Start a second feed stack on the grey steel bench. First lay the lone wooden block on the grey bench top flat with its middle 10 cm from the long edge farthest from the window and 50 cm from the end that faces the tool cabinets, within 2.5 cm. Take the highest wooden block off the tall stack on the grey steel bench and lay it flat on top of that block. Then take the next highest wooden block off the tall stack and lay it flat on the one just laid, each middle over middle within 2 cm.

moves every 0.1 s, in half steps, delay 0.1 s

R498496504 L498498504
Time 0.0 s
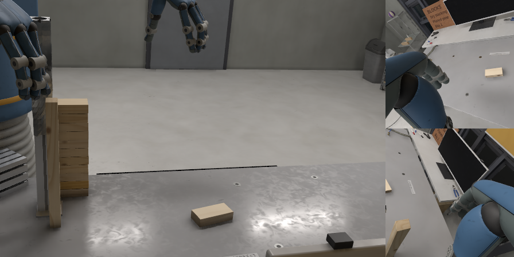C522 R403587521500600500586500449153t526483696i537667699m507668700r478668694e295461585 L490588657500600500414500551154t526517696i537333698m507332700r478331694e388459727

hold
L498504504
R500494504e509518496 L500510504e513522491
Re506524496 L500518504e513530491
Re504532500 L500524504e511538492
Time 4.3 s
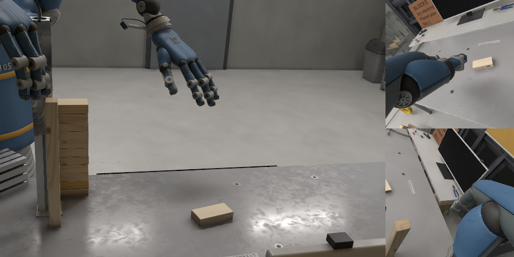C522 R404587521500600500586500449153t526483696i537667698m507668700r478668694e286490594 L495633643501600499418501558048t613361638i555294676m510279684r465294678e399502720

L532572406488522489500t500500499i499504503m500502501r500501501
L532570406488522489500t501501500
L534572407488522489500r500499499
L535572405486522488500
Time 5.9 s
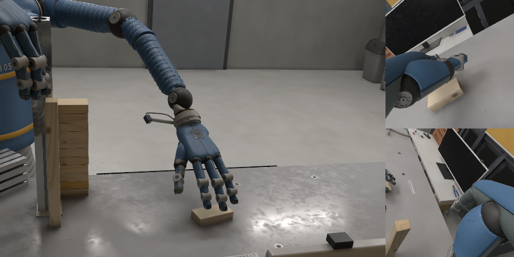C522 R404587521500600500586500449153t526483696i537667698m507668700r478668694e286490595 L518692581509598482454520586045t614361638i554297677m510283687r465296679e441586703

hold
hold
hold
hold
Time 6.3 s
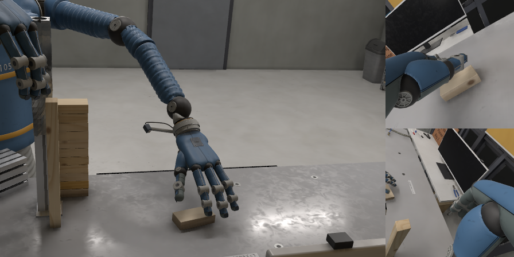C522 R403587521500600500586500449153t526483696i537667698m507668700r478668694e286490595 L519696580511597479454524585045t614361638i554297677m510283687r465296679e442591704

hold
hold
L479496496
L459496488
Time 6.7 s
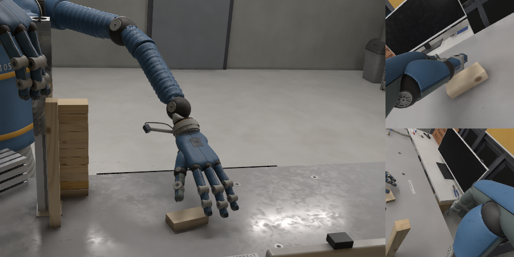C522 R403587521500600500586500449153t526483696i537667698m507668700r478668694e286490594 L519696580511597479454524585045t614361638i554297677m510283687r465296679e442591704

L441498479500502500500
L436500476501502498500
L434502475
L433510477
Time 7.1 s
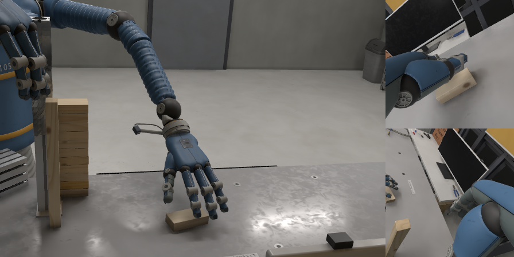C522 R403587521500600500586500449153t526483696i537667698m507668700r478668694e286490594 L509697576512597478454525585045t614361638i554297677m510283687r465296679e440586702

L446522482
L458538490502502501500
L468540510
L469532529
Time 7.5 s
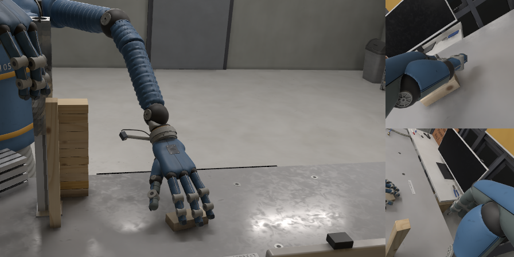C522 R403587521500600500586500449153t526483696i537667698m507668700r478668694e286490594 L500702573512597478455525586045t614361638i554297677m510283687r465296679e436583696

L465516547
L460504556
L457498559
L459498558
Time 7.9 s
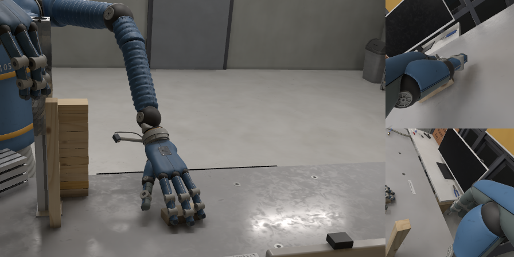C522 R403587521500600500586500449153t526483696i537667698m507668700r478668694e286490594 L494705580513596477455526585045t614361638i554297677m510283687r465296679e438579700

L465498552
L470496541
L483482525
L495460506
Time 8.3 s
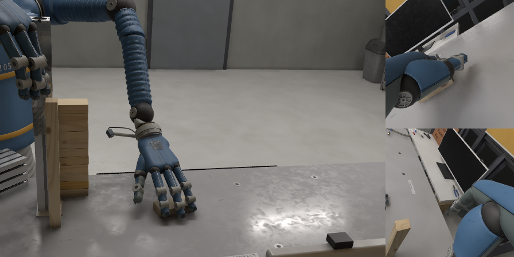C522 R403587521500600500586500449153t526483696i537667698m507668700r478668694e286490594 L488705589513596477455526585045t614361638i554297677m510283687r465296679e439571704

L506436492509502505500
L514420482512500506500
L526412466521500508500
L538414452525500508500
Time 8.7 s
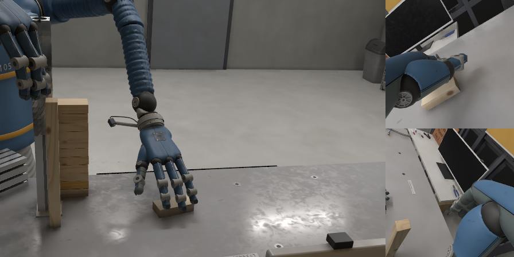C522 R403587521500600500586500449153t526483696i537667698m507668700r478668694e286490594 L489695587510598482455521587045t614361638i554297677m510283687r465296679e437563703

L544430444523500507500
L543446446519498503500
L536466456513498500500
L528474463507498499500
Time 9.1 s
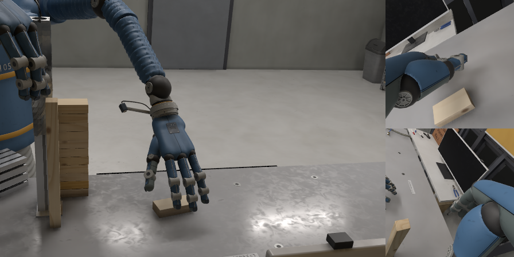C522 R403587521500600500586500449153t526483696i537667698m507668700r478668694e286490595 L497684579503600498454503589045t614361638i554297677m510283687r465296679e429565692

L518484478
L509490491
hold
hold
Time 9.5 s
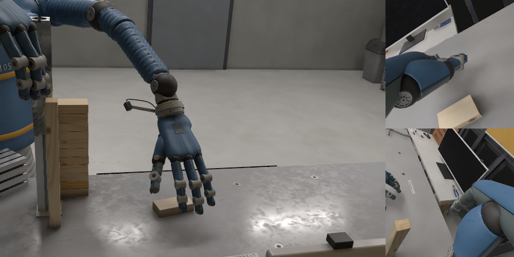C522 R403587521500600500586500449153t526483696i537667698m507668700r478668694e286490595 L500682574502600501454500589045t614361638i554297677m510283687r465296679e426575687

L498498504499500497500
hold
L498498504
hold
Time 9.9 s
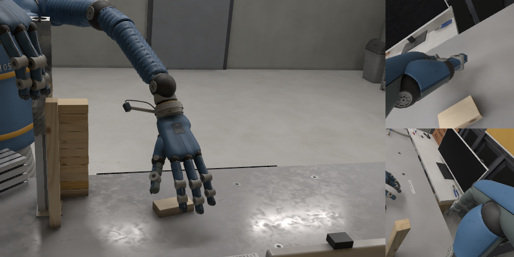C522 R403587521500600500586500449153t526483696i537667698m507668700r478668694e286490595 L500682574504600500454501589045t614361638i554297677m510283687r465296679e426575687

Lt503507505i499503502m500501501
Lt507544529i495512509m500510505r502523511
Lt482596555i491523516m501527511r509587511
Lt428634553i490527516m501535511r515631465
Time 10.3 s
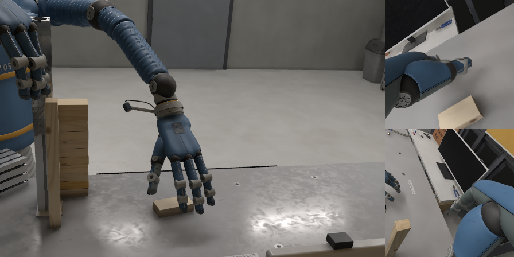C522 R403587521500600500586500449153t526483696i537667698m507668700r478668694e286490595 L500682574504600500454501589062t620385656i551304683m510289690r466310686e426575687

Lt410613530i493517510m501532508r513607424
Lt438564506i496515507m501519503r507551421
Lt471527495m500513500
Lt489509497m500507499r501501487
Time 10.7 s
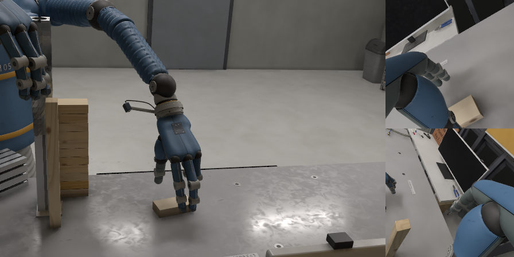C522 R403587521500600500586500449153t526483696i537667698m507668700r478668694e286490595 L501682574504600501454501589154t535511699i542329697m511326700r481435614e425575687

Lr500500496
hold
hold
L497508505
L497524505
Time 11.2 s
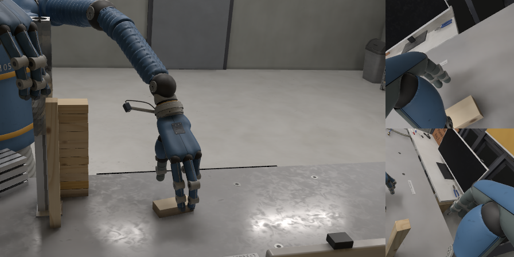C522 R403587521500600500586500449153t526483696i537667698m507668700r478668694e286490595 L500682574504600500454501589154t526518696i542333698m511332699r481436607e426575687

L499542506
L499552506498502499500
L501546507
L499538506
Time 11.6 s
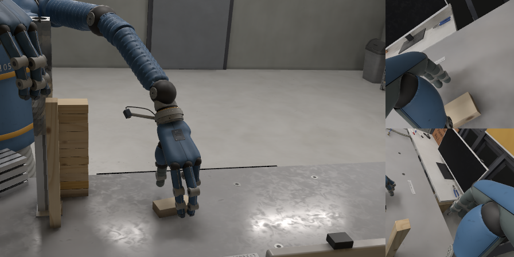C522 R403587521500600500586500449153t526483696i537667698m507668700r478668694e286490595 L501688574504600501454501589154t526518696i542333698m511332699r481436607e426581686

L499520506
hold
hold
hold
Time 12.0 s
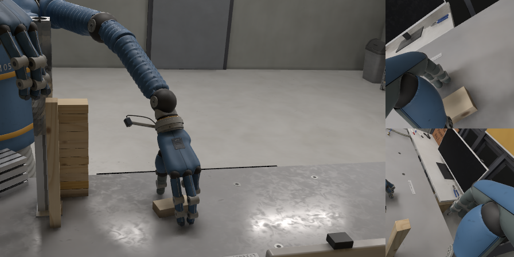C522 R403587521500600500586500449153t526483696i537667698m507668700r478668694e286490595 L501694574504600500454502589154t526518696i542333698m511332699r481436607e427586686

hold
hold
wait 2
L494494508
L494492508
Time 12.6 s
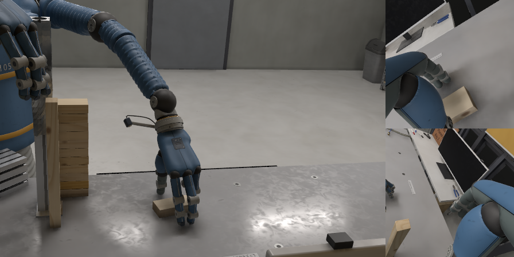C522 R403587521500600500586500449153t526483696i537667698m507668700r478668694e286490595 L501694574504600500454502589154t526518696i542333698m511332699r481436607e427585686

hold
hold
hold
Lt500497501i500507501m500504500
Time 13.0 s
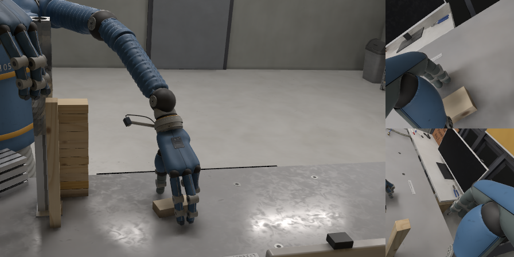C522 R403587521500600500586500449153t526483696i537667698m507668700r478668694e286490595 L501694575504600500454502589154t526518696i542333698m511332699r481436607e427584686

Lt500488502i500516501m500512500
Li500515501m500512500
Lt500489500i500512500m500512500
Lt500490499i500512500m500512500
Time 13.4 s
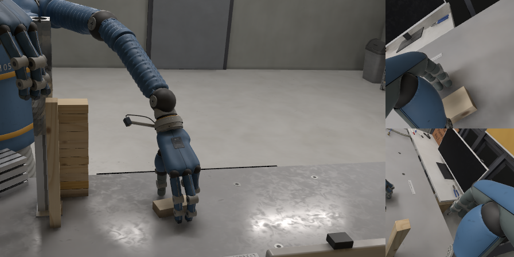C522 R403587521500600500586500449153t526483696i537667698m507668700r478668694e286490595 L501694575504600500454502589134t526506698i542349700m511344699r481436607e427584686

Lt500490500i500512500m500512500
Lt500487500i500512500m500512500
Lt500487500i500512500m500512500
Lt500489500i500512500m500512500
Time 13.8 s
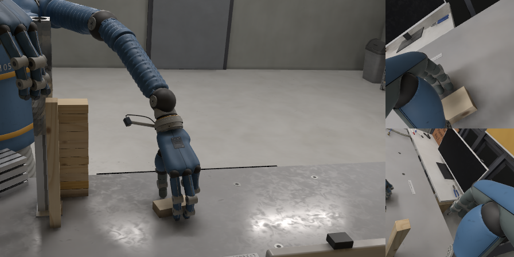C522 R403587521500600500586500449153t526483696i537667698m507668700r478668694e286490595 L501694575504600500454502589106t526493698i542364700m511358699r481436607e427584686

Lt500489500i500512500m500512500
Lt500489500i500512500m500512500
Lt500490500i500512500m500512500
Lt500490500i500512500m500512500
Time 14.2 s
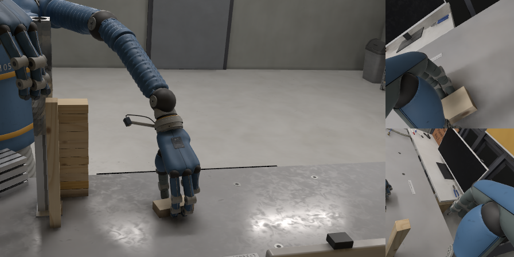C522 R403587521500600500586500449153t526483696i537667698m507668700r478668694e286490595 L501694575504600500454502589076t526479698i542379700m511374699r481436607e427584686

Lt500491500i500505500m500512500
Lt500490500i500505500m500511500
Lt500490500i500504500m500505500
Lt500499500i500502500m500501500r500500499
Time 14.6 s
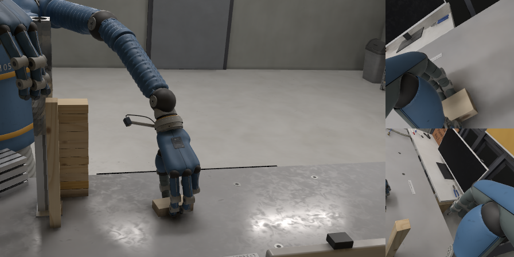C522 R403587521500600500586500449153t526483696i537667698m507668700r478668694e286490595 L501694574504600500454502589055t526468698i542388700m511387700r481436607e427584686

Lt501490498i499505499m500505498r500499496
Lt502480495i499510497m500510496r500500495
Lt502475495i498512497m500512496r500500495
Lr500500495
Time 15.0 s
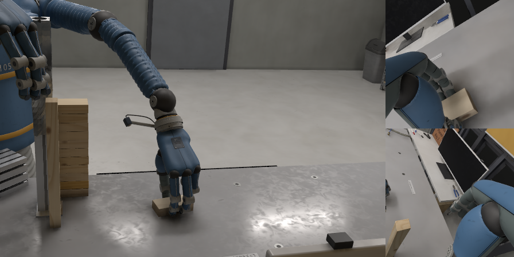C522 R403587521500600500586500449153t526483696i537667698m507668700r478668694e286490595 L501694575504600500454502589052t527466697i542389699m511388699r481435603e427584686

Lt501474495i499515497m499514496r500500495
Lr500499495
Lr500499496
Li498513497r500499496
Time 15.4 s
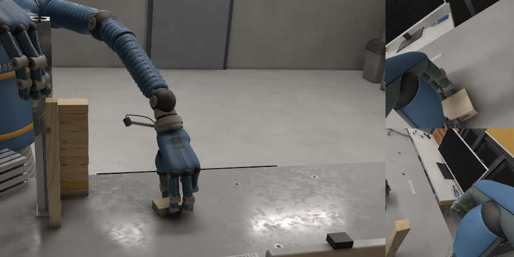C522 R403587521500600500586500449153t526483696i537667698m507668700r478668694e286490595 L501694575504600500454502589051t526467698i542390700m511389699r481435597e427584686

Li498513497r500499496
hold
L497482505r500498497
L495464506
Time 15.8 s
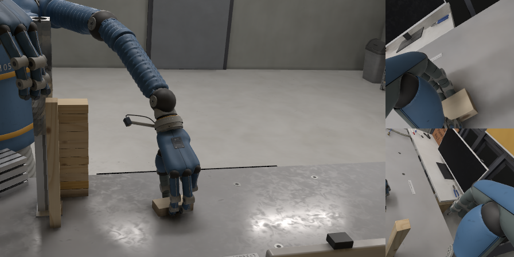C522 R403587521500600500586500449153t526483696i537667698m507668700r478668694e286490595 L501694575504600500454502589051t526467698i542390700m511389699r481434592e427584686

L486440513500504500500
L474428525500506500500
L454440542499510502500
L437460558501512503500
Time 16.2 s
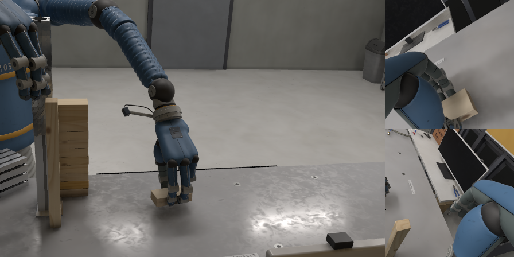C522 R403587521500600500586500449153t526483696i537667698m507668700r478668694e286490595 L498685576505600499456503590051t526467698i542390700m511389699r481432591e427573688

L418482568503514504500
L410492575503518504500
L404498579503520504500
L402502582504520505500
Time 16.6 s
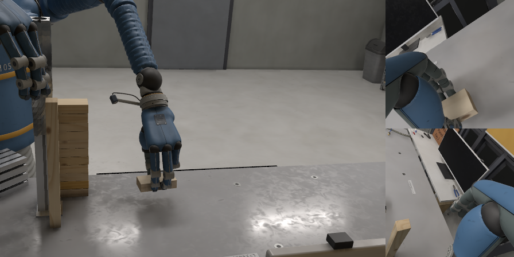C522 R403587521500600500586500449153t526483696i537667698m507668700r478668694e286490594 L485681588506600498464505593051t526467698i542390700m511389699r481432591e428553697

L405510580504518506500
L413518570505514507500
L433530556505510507500
L455538535
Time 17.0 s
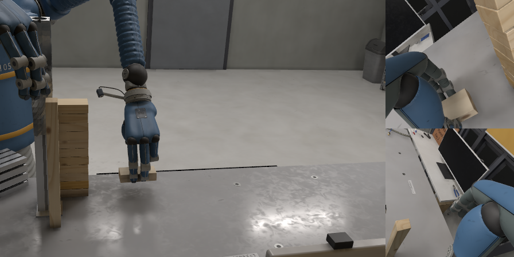C522 R403587521500600500586500449153t526483696i537667698m507668700r478668694e286490594 L468683601506600497474505596051t526467698i542390700m511389699r481432591e430541708

L478534520
L491522509
hold
hold
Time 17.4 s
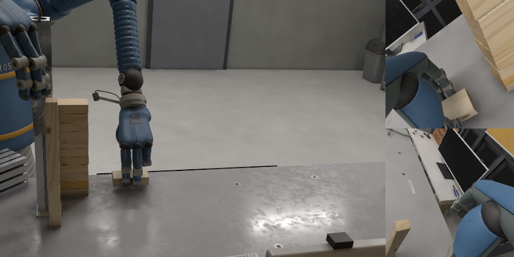C522 R404587521500600500586500449153t526483696i537667698m507668700r478668694e286490594 L464689604504600499475502597051t526467698i542390700m511389699r481432591e432543709

hold
L498508504
L499522502
L498528504
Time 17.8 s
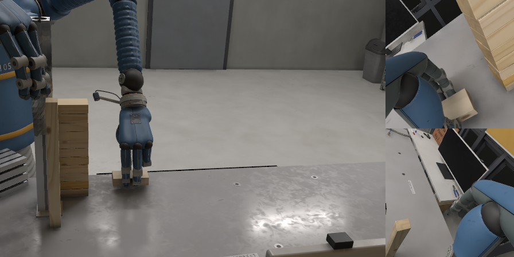C522 R403587521500600500586500449153t526483696i537667698m507668700r478668694e286490594 L464689604503600499475502597051t526467698i542390700m511389699r481432591e432543709

L499522502
L499508502
L498502504
hold
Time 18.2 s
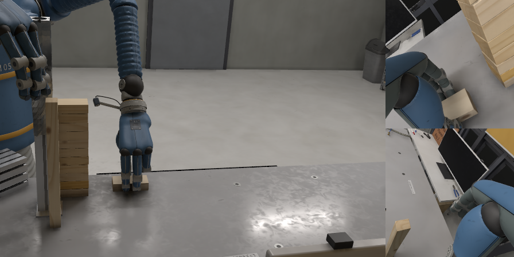C522 R404587521500600500586500449153t526483696i537667698m507668700r478668694e286490594 L464694604503600499475502597051t526467698i542390700m511389699r481432591e433547708

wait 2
Lt501480496i499510498m500510498r500499499
Lt500493499i500503499m500503499r500499500
Lt500501500i500499500m500499500r500501500
Lt500502500i500498500m500498500r500501501
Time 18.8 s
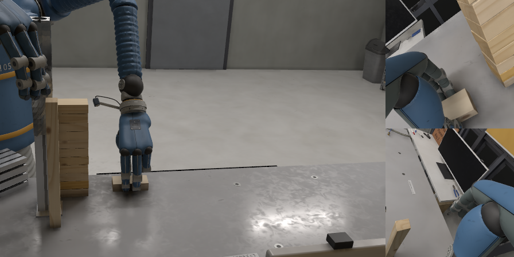C522 R403587521500600500586500449153t526483696i537667698m507668700r478668694e286490594 L464694604503600499475502597053t526468698i542389700m511388699r481431590e433547708

Lt500503500i500497500m500497500
Lt500504500i500496500m500496500
Lt500507500i500490500m500492500r500502507
Lt500503500i500492500r500502508
Lt501500500r500501509
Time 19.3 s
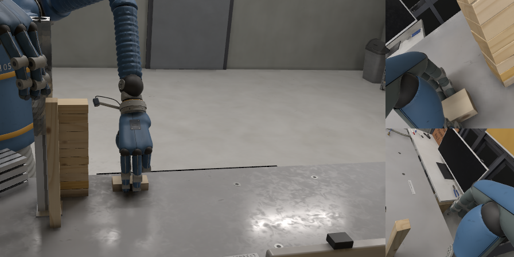C522 R403587521500600500586500449153t526483696i537667698m507668700r478668694e286490594 L464694605503600499475502597063t526472698i542384700m511383699r481433592e433547708

Lt500498500r500501509
hold
Lr500501505
hold
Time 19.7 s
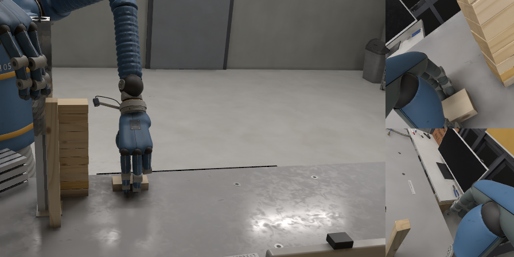C522 R403587521500600500586500449153t526483696i537667698m507668700r478668694e286490594 L464694605503600499475502597068t526473698i542379700m511379700r481435604e433547708

hold
L499476502t500505500i500494500m500494500
L499450502
L497418501
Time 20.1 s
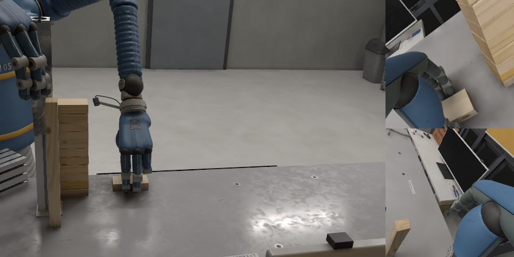C522 R404587521500600500586500449153t526483696i537667698m507668700r478668694e286490594 L464692605503600499475502597073t526475698i542376700m511376700r481435606e433546708

L493398501
L487384498
L481378497
L480374494
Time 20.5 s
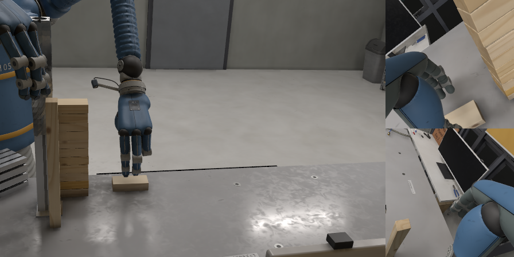C522 R403587521500600500586500449153t526483696i537667698m507668700r478668694e286490594 L463675604504600498475503597078t526477698i542373700m511373700r481435606e428535711

L478372495503500504500
L479372494
L480370494
L480372494
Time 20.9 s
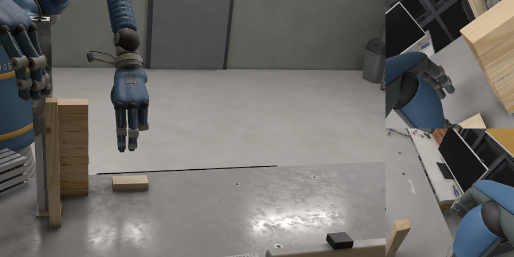C522 R403587521500600500586500449153t526483696i537667698m507668700r478668694e286490594 L459653603503600499475502597079t526477698i542373700m511373700r481435606e420521715

L478372495501500503500
L470374493503500504500
L458378490
L441388483
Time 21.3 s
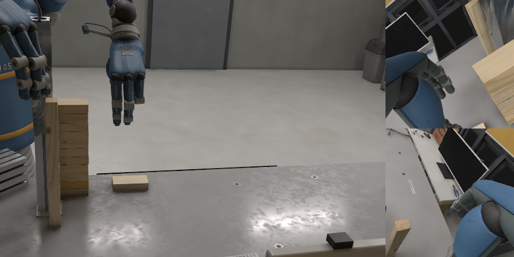C522 R403587521500600500586500449153t526483696i537667698m507668700r478668694e286490594 L455631601502600499475501597079t526477698i542373700m511373700r481435606e411510720

L424402477501500503500
L407424471
L394446466e425478466
L393470468e426486460
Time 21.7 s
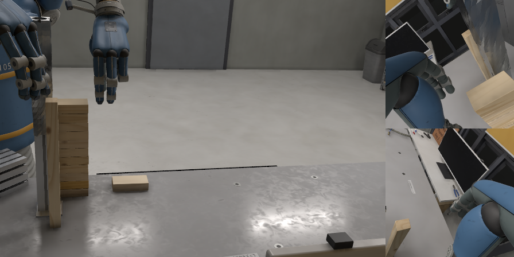C522 R403587521500600500586500449153t526483696i537667698m507668700r478668694e286490594 L441615597501600500474501597079t526477698i542373700m511373700r481435606e398501721

L400488471
L419498479
L438500484
L466500492
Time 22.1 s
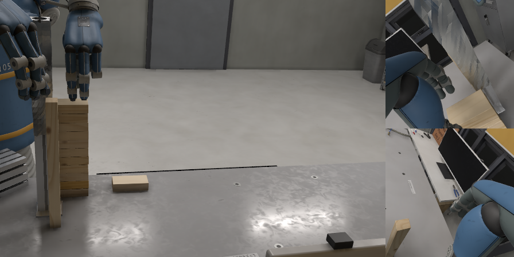C522 R403587521500600500586500449153t526483696i537667698m507668700r478668694e287490594 L424613591502600500474500597079t526477698i542373700m511373700r481435606e384497716

L485498499
L496498503
hold
hold
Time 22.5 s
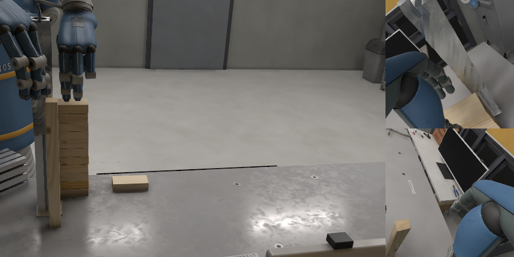C522 R404587521500600500586500449153t526483696i537667698m507668700r478668694e287490594 L421613590501600500474500597079t526477698i542373700m511373700r481435606e381497715

L500512504
L500526504
L504544506501502503500
L504546505
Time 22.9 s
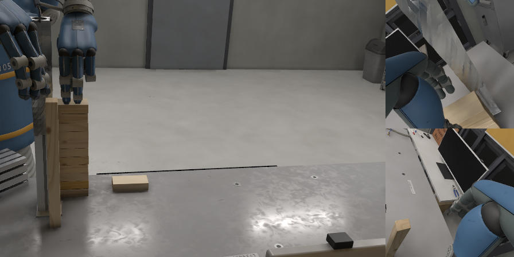C522 R403587521500600500586500449153t526483696i537667698m507668700r478668694e287490594 L421616590501600500475500597079t526477698i542373700m511373700r481435606e382498714

L504540506
L502530505
L500514504
hold
